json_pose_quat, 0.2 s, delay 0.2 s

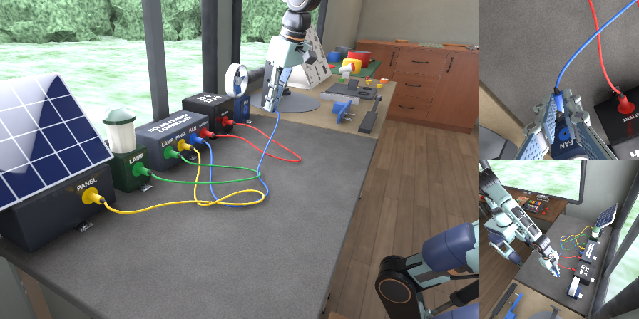R 579 -179 91, 22 -5 -97, 23 97 0, 12. Base. Camera 261 608 338, 42 -79 -46, -87 -48 3
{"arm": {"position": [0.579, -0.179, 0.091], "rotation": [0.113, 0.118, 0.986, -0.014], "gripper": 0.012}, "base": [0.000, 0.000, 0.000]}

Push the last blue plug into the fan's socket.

{"arm": {"position": [0.620, -0.207, 0.062], "rotation": [0.119, 0.001, 0.993, 0.001], "gripper": 0.006}}
